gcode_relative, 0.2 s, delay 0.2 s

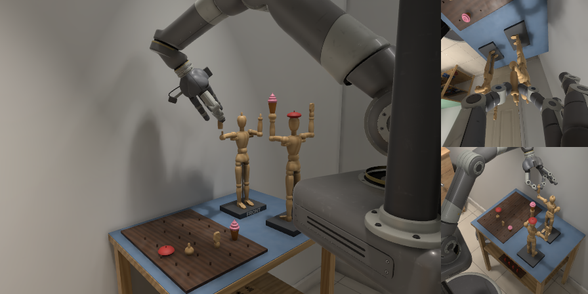R 668 103 372, -1 -59 -81, 99 -13 8, 8, tips 0 -16 176, 30 97 176, 0 15 178, -30 94 177. Camera -278 472 454, 91 -36 -19, -37 -93 -3

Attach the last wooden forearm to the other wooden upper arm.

G91 G1 X0.2 Y-0.6 Z-0.6 A0.0 B0.0 C0.0 S0.0
